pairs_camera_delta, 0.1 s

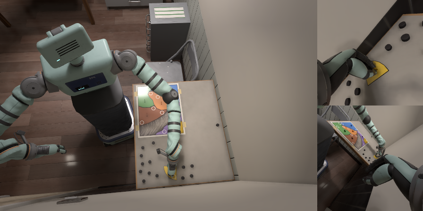R -450 205 817, -4 36 93, 99 -7 7, 15, tips 13 25 105, 18 53 105, 3 54 105. L 63 378 1057, -4 36 93, -6 -93 36, 3, tips 13 -31 104, 18 -45 105, 3 -47 105. Base. Camera 1137, 4 -36 -93

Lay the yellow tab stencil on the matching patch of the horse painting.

R: position x=+0 y=+0 z=+0 grip=-1 thumb thumb_x=+0 thumb_y=+1 thumb_z=+0 middle middle_x=+0 middle_y=+0 middle_z=+0 | L: position x=+0 y=+0 z=-1 grip=-3 thumb thumb_x=+0 thumb_y=-3 thumb_z=-1 index index_x=-1 index_y=+2 index_z=+0 middle middle_x=+0 middle_y=+1 middle_z=+0 | base forward=+0 left=+0 turn_left=+0.0
